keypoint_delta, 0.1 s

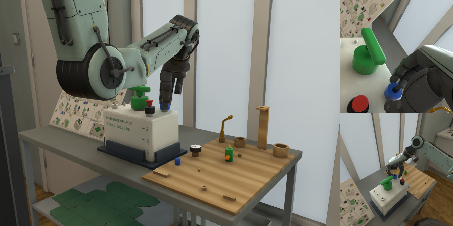R -16 204 947, -13 99 0, -1 0 100, 35, tips 20 29 148, 31 84 150, 8 83 150, -14 49 79. Base. Camera 385, 0 24 97, 100 1 0

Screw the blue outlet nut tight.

R500500507518501496485501482t500500500i500500500m500500500r500500500 B500500500
